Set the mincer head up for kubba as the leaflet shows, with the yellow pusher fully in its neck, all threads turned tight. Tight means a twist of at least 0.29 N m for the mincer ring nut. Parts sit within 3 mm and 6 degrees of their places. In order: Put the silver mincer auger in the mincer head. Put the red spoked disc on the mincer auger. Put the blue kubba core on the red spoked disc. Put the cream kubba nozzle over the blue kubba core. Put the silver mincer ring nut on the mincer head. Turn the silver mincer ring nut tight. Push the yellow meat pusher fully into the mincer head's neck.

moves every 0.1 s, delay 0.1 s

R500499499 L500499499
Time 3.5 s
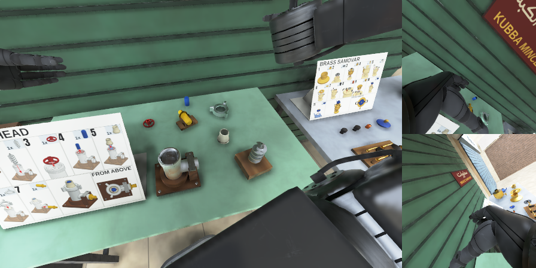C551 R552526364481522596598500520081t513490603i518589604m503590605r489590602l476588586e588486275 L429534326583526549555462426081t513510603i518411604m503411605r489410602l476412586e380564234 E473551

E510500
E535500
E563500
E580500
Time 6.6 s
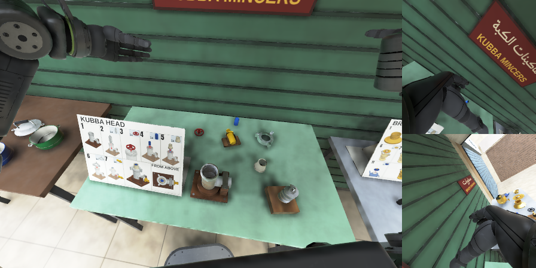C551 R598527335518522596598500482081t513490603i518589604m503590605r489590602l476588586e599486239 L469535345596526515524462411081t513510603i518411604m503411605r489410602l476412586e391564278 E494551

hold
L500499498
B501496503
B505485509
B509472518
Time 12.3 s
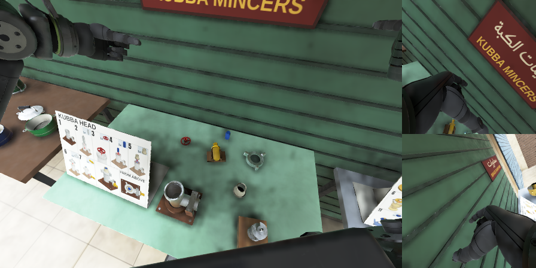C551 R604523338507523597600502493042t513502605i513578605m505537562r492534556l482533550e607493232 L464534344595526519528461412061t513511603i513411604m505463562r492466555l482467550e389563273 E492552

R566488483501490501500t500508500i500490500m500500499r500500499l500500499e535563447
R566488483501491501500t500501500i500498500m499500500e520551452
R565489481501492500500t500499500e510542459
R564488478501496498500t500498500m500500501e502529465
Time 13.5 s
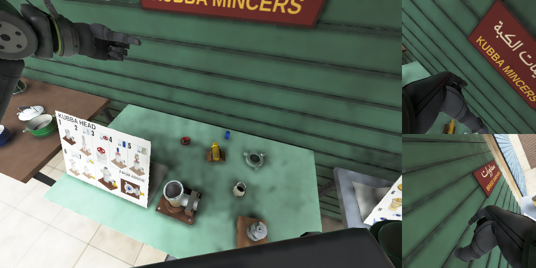C551 R656514317510522597599500489037t513505605i513573605m505537563r492534555l482533550e614520205 L464534344595526519528461412061t513511603i513411604m505463562r492466555l482467550e388563274 E492552

hold
hold
R500499498
hold
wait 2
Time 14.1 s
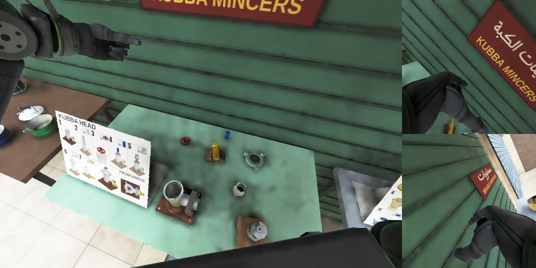C551 R657514316513523597599500487037t513505605i513573605m505537563r492534555l482533550e614521205 L464534344595526519528462412061t513511603i513411604m505463562r492466555l482467550e388563274 E492552

hold
R499498497
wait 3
R499499498
hold
hold
L500500499
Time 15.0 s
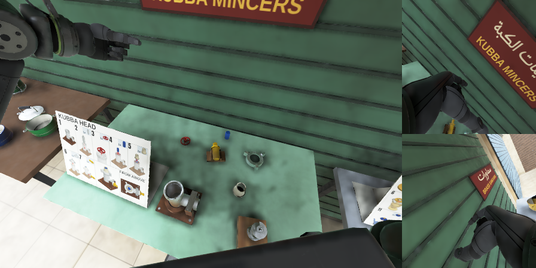C551 R657513316513523597599500487037t513505605i513573605m505537563r492534555l482533550e614521205 L464534344595526519528462412061t513511603i513411604m505463562r492466555l482467550e388563274 E492552

L503502498501502501500
L510508497502506505500
L520516496504511509500
L532525494507517514500
L543533490511524518500
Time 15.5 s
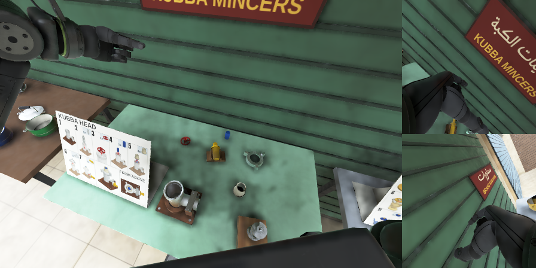C551 R657513316513523597599500487037t513505605i513573605m505537563r492534555l482533550e614521205 L468538344594531513524465409061t513511603i513411604m505463562r492466555l482467550e391565276 E492552

L553542485514531522500
L561549478518538525500
L568556471522545526500e530511523
L572561463526551526500e534511524
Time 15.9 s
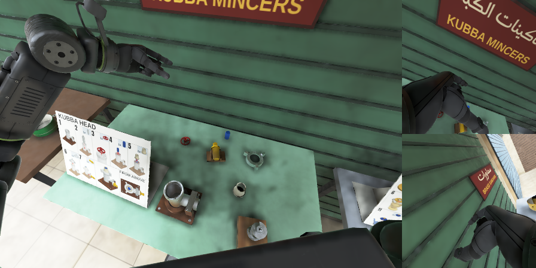C551 R657513316513523597599500487037t513505605i513573605m505537563r492534555l482533550e614521205 L485552338584553488496484401061t513511603i513411604m505463562r492466555l482467550e398568283 E492552

L574564454529556525500
L573566446533561523500
L570566440536565520500e548513523
L566566434538568516500e550511521
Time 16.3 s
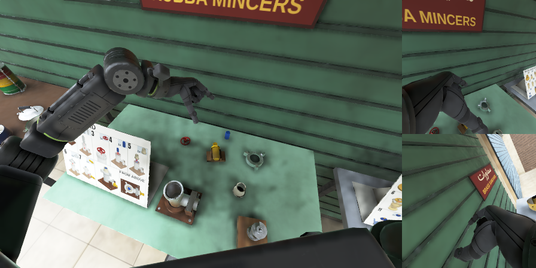C551 R657513316513523597599500487037t513505605i513573605m505537563r492534555l482533550e614520205 L508574323550580468440505420061t513511603i513411604m505463562r492466555l482467550e412573290 E492552

L560563431538570512500e550510518
L554560428538570507500e551510515
L547555429537569503500e550509512
L540550430534567499500e549508509
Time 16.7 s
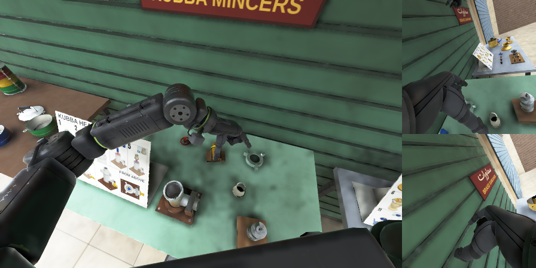C551 R657513316513523597599500487037t513505605i513573605m505537563r492534555l482533550e613521205 L526595302516597481402515489061t513511603i513411604m505463562r492466555l482467550e427576295 E492552

L534545434531563496500e546507506
L528539438527558494500e542506504
L522534444524553492500e538504502
L517528451520546492500e533503501
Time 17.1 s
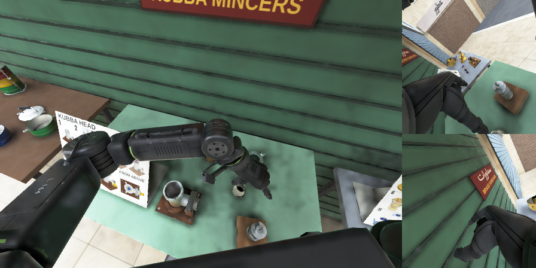C551 R657513316513523597599500487037t513505605i513573605m505537563r492534555l482533550e613520205 L537610282515599505420509559061t513511603i513411604m505463562r492466555l482467550e441578297 E492552

L512523459516538493500e527502500
L509517468512529494500e521502499
L505511478508520495500e515501499
L503506487504512497500
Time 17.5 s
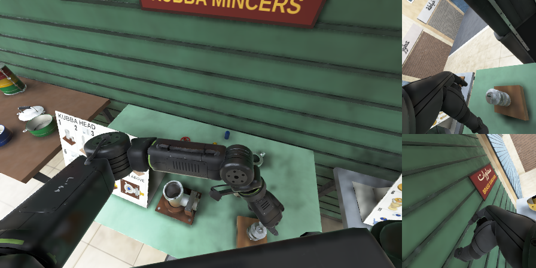C551 R657513316513523597599500487037t513505605i513573605m505537563r492534555l482533550e613520205 L542617270527595514451501587061t513511603i513411604m505463562r492466555l482467550e448579297 E492552

hold
hold
hold
hold
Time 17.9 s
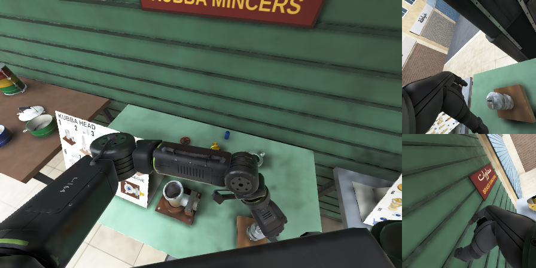C551 R657513316513523597599500487037t513505605i513573605m505537563r492534555l482533550e613521205 L543618268530594514458500591061t513511603i513411604m505463562r492466555l482467550e449579297 E492552

hold
hold
L498499498
hold
L498499498
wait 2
L500512497t500497501i500503501e501517492
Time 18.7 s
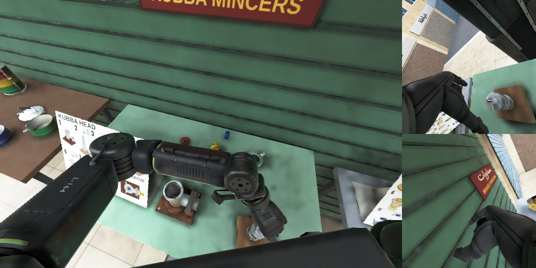C551 R657513316513523597599500487037t513505605i513573605m505537563r492534555l482533550e613521205 L542618267530595514457500590061t513511603i513411604m505463562r492466555l482467550e449579297 E492552

L501524495t500491501i500508501e502533483
L502535494t500489501i500511501e502545474
L503537494t500488500i500513500e503545471
L503533496t500489500i500512500e503534476
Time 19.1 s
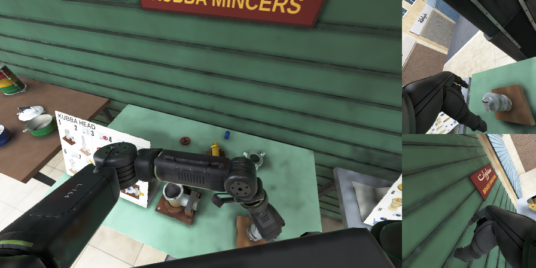C551 R657513316513523597599500487037t513505605i513573605m505537563r492534555l482533550e613520205 L543625267530595514457500591046t513501605i513421605m505463562r492466555l482467550e449590290 E492552

L502525497t500488500i500513500e503522484
L501515498t500486500i500513500
Lt500488500i500510500
Li500505500
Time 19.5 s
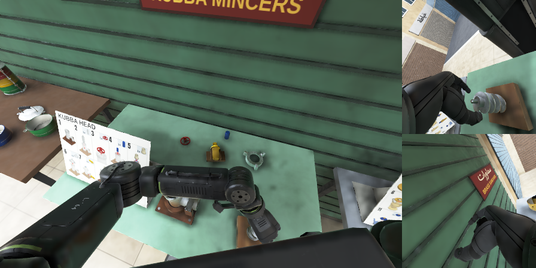C551 R657513316513523597599500487037t513505605i513573605m505537563r492534555l482533550e613520205 L544633266530595514457500590023t513486605i513437605m505463562r492466555l482467550e450596286 E492552

Lt500499499i500505499l501500499
Lt501485496i502519495m500500498r500500498l501500498
Lt500499500i500502500m500501500r500499500l501500500
Lt501486497i501511497m500500499r500500499l500500499
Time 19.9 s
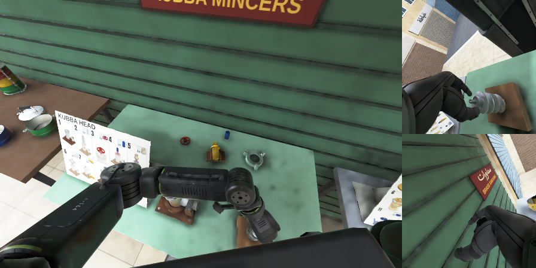C551 R657513316513523597599500487037t513505605i513573605m505537563r492534555l482533550e613520205 L544633266530595514457500590006t513475603i514451603m505463561r492466554l482467549e450596286 E492552

Lt499506501i498490502m500500501r500500501l500500501
Lt499506501
Li499491502
hold
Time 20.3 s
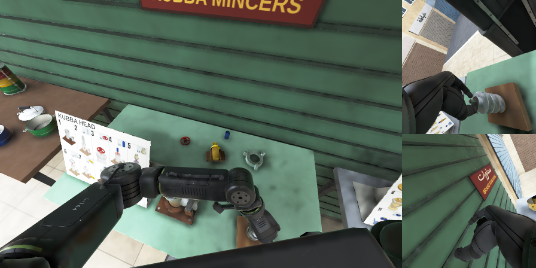C551 R657513316513523597599500487037t513505605i513573605m505537563r492534555l482533550e613520205 L544633266530595514457500590012t512478604i513443605m505463562r492466555l482467550e450596286 E492552

hold
L499500500t500494500i500504500
Lt501495500
L500500501t500495500i500504500
L500499500t500497500i500504500
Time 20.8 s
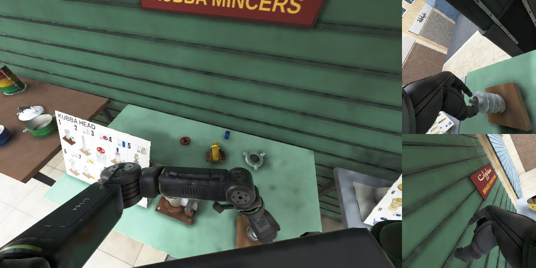C551 R657513316513523597599500487037t513505605i513573605m505537563r492534555l482533550e613520205 L544633266530595514457500591009t513476604i513445605m505463562r492466555l482467550e450596286 E492552

Lt500497500i500504500
L499499499t500497500i500505500
Lt500496500i501505500
Li501505500
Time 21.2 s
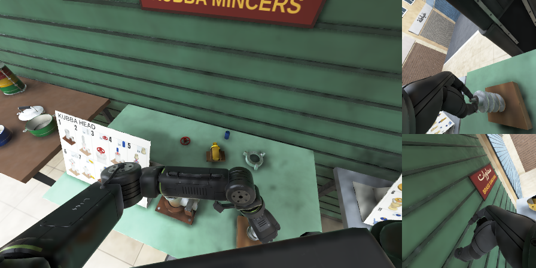C551 R657513316513523597599500487037t513505605i513573605m505537563r492534555l482533550e613520205 L544633266530595514457500591003t513472604i513450605m505463562r492466555l482467550e450596286 E492552

Lt500496500i501505500
Lt500496500i500501500
Lt500497499i500504498
Lt501493497i501509496m500500498r500500498l500500498
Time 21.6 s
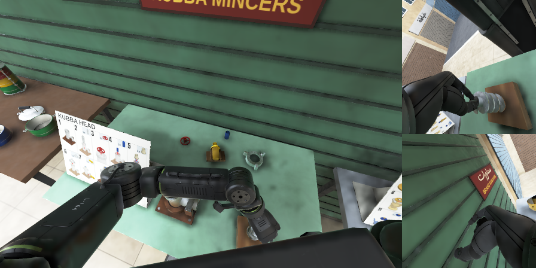C551 R657513316513523597599500487037t513505605i513573605m505537563r492534555l482533550e613520205 L544633266530595514457500590000t512469605i514452606m505463562r492466555l482467550e450596286 E492552

Lm500500497
Lt501492498r500500497l501500498
Li501505499m500500497l501500498
Lt500496499i500504499r500500498
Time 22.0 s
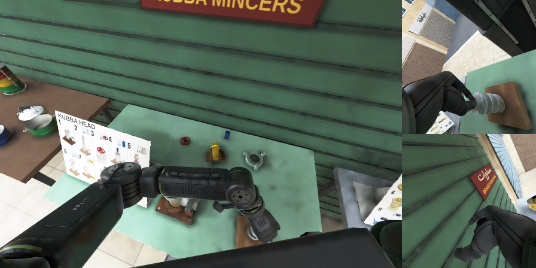C551 R657513316513523597599500487037t513505605i513573605m505537563r492534555l482533550e613520205 L544633266530595514457500590000t513466604i514457604m505463559r492466552l483467548e450596286 E492552

Lt500499501i500500501m500500504r500500503l500500502
Lt500498501i500501501
L500500498t500497501
Lt500497499i500503499m500500501
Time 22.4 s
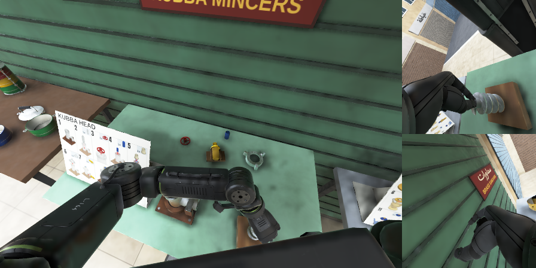C551 R657513316513523597599500487037t513505605i513573605m505537563r492534555l482533550e613520205 L544633266530595514457500590000t513466605i514456606m505463562r492467555l482467550e450596286 E492552

Lt501490497i502509497m500500498r500499499l500500499
Lt501491497m500500497r500500497l500500498
Lt501494498i501506498
Li500505498m500500498
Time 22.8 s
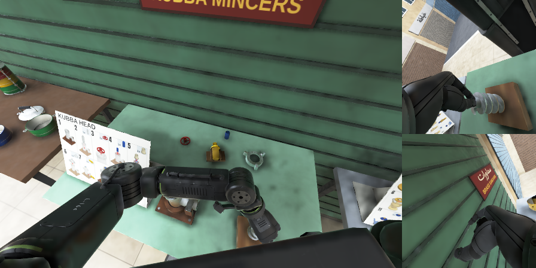C551 R657513316513523597599500487037t513505605i513573605m505537563r492534555l482533550e613520205 L544633266530595514457500590000t513465605i515457606m505463560r492466553l482467548e450596286 E492552

Lt500501500i499499500m500501500r500500501
Lt500509500i498490501m500500502l500500501
Lt500514500i498485500m500500503r500500502
Ll500500501
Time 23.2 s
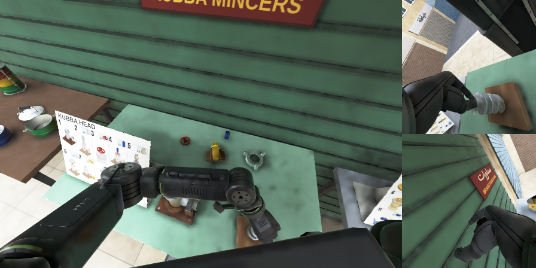C551 R657513316513523597599500487037t513505605i513573605m505537563r492534555l482533550e613520205 L544633266530595514457500590003t513473605i513449606m505464561r492467554l482467548e450596286 E492552

Li500492499r500500502l500500502
hold
hold
hold
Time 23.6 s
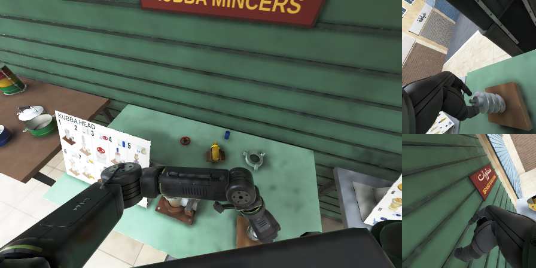C551 R657513316513523597599500487037t513505605i513573605m505537563r492534555l482533550e613520205 L544633266530595514457500590014t512480605i513442605m505464562r492467556l482467550e450596286 E492552

hold
hold
hold
L500500500
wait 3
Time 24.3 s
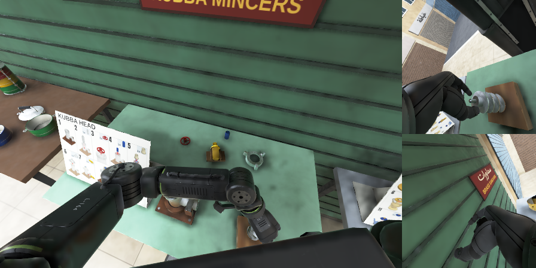C551 R657513316513523597599500487037t513505605i513573605m505537563r492534555l482533550e613520205 L544634266530595514457500591015t512480605i513441605m505464562r492467556l482467550e450596286 E492552

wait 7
L500499499t500493499i500504500
hold
Lt500494500
Lt500497500i500504500
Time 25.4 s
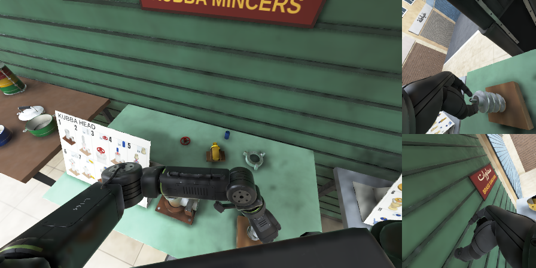C551 R657513316513523597599500487037t513505605i513573605m505537563r492534555l482533550e613520205 L545633266530595514457500590007t513474604i513445605m505464562r492467556l482467550e451596286 E492552

Lt500497500i500504500
Lt500496500i500504500
Li500504500
Lt500496500i500504500
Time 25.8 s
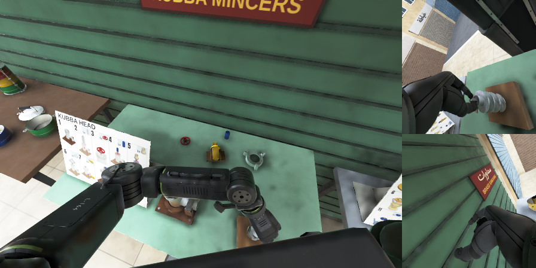C551 R657513316513523597599500487037t513505605i513573605m505537563r492534555l482533550e613520205 L545633266530595514457500590001t513470604i513449605m505464562r492467556l482467550e451596286 E492552

Lt500496500i500504500
Lt500501500i501505500
Lt501497499i501504499r500500499l501500499
Lt501491497i501508497m500500498r500500498l501500498
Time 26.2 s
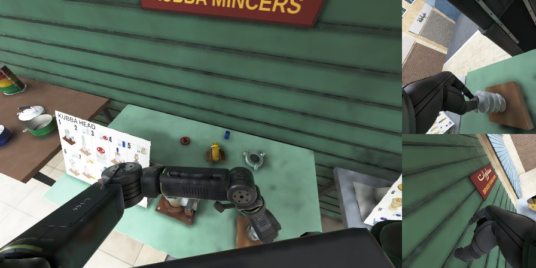C551 R657513316513523597599500487037t513505605i513573605m505537563r492534555l482533550e613520205 L545633266530595514457500590000t513470605i514452606m505464562r492467556l482467550e451596286 E492552

Lt501489497m500500497r500500497
Lt501489497i501508497l501500498
Lm500500497r500500497l501500498
Lt501491497i502509497
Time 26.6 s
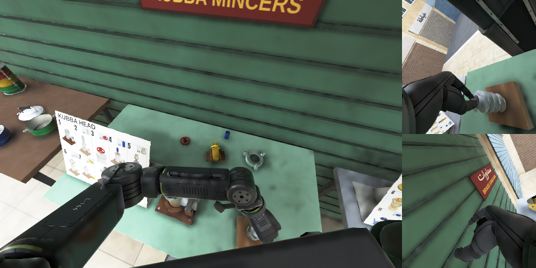C551 R657513316513523597599500487037t513505605i513573605m505537563r492534555l482533550e613520205 L545633266530595514457500590000t513468605i513452605m505463559r492467553l483467548e451596286 E492552

Lm500500497r500500498l500500498
Lr500500498l500500498
hold
Lm500500498r500500498l500500498
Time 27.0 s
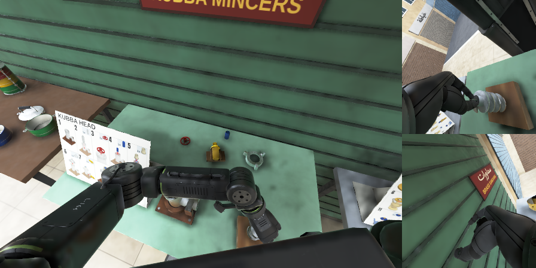C551 R657513316513523597599500487037t513505605i513573605m505537563r492534555l482533550e613520205 L545633266530595514457500590000t513468605i514452606m505463556r492467550l483467545e451596286 E492552

hold
hold
L499490499m500500498r500499499l500499499
L499479500
L499471500
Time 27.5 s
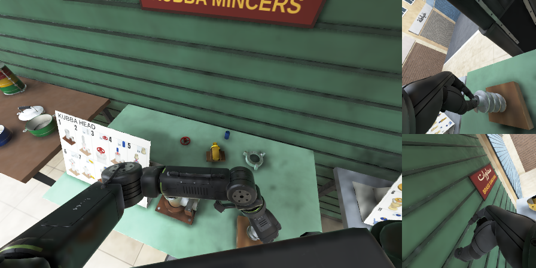C551 R657513316513523597599500487037t513505605i513573605m505537563r492534555l482533550e613520205 L545631266529595514457500590000t513468605i514452606m505463554r492466548l482466543e451595287 E492552

L497468502m500499499r499499499l500499499
L491471508e495481514
L484475515e487476517
L474480525e475477515
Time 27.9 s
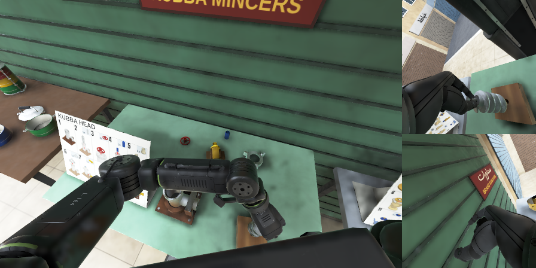C551 R657513316513523597599500487037t513505605i513573605m505537563r492534555l482533550e613520205 L542622269530594514457500590000t513468605i514452606m505462553r491465547l482465543e449589291 E492552

L465485533r500499499e466481511
L456488539e458483506
L451490541e453476507
L449488536500499500500e452475504
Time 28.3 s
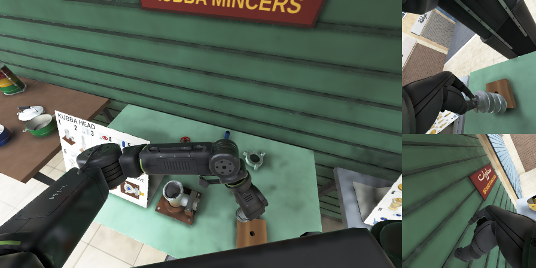C551 R657513316513523597599500487037t513505605i513573605m505537563r492534555l482533550e613520205 L530618280530594514457500590000t513468605i514452606m505462553r491465547l482465542e436583294 E492552

L449484530500498500500
L449477520500497500500
L447470512500495501500e450473493
L444463506500494501500e446465490
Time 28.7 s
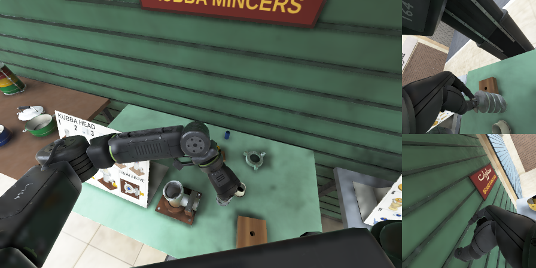C551 R657513316513523597599500487037t513505605i513573605m505537563r492534555l482533550e613520205 L514612289530594515455500589000t513468605i514452606m505462553r492464547l482465542e420576293 E492552

L442460503500492501500e444463485
L442461504500491500500e445469478
L443464505500490500500e450474473
L447470507500490501500
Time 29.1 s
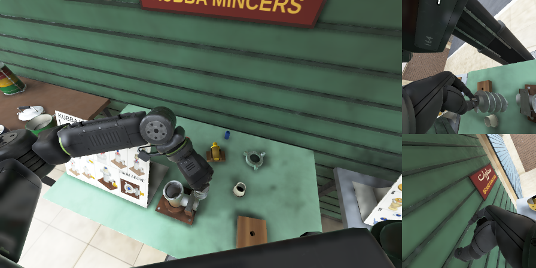C551 R657513316513522597599500487037t513505605i513573605m505537563r492534555l482533550e613520205 L496599291528594518446500584000t513468605i514452606m505462553r492464547l482465542e402565287 E492552

L451477508499491501500
L457485509499492501500
L463493508499493500500t502491497r500499500
L471503506500494500500
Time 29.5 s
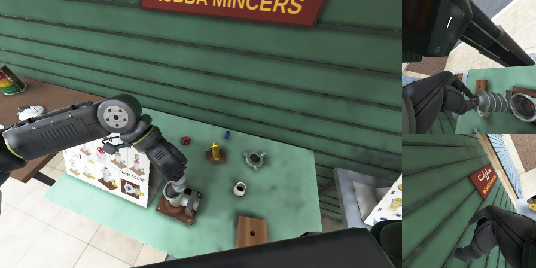C551 R657513316513523597599500487037t513505605i513573605m505537563r492534555l482533550e614520205 L482593294526594520438500579000t513468605i514452606m505462553r492464547l482465542e391562278 E492552

L479511504
L487518502
L493522501500499501500
L497522500
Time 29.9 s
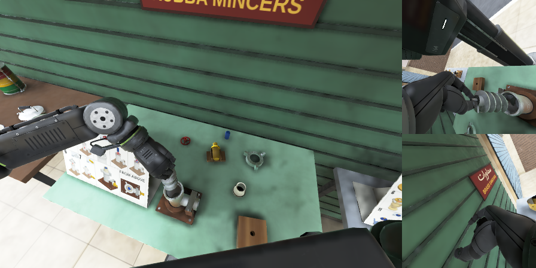C551 R657513316513523597599500487037t513505605i513573605m505537563r492534555l482533550e614520205 L477598296525594521436500577000t514468605i514452606m505462553r492464547l482465542e388564273 E492552

L499518499
hold
L499505498
hold
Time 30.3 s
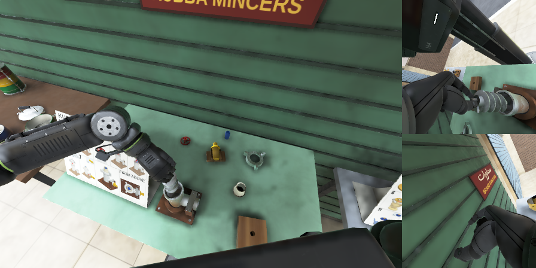C551 R657513316513523597599500487037t513505605i513573605m505537563r492534555l482533550e614520205 L476603296525595521436500577000t514468605i514452606m505462553r492464547l482465542e388566272 E492552

hold
hold
hold
hold
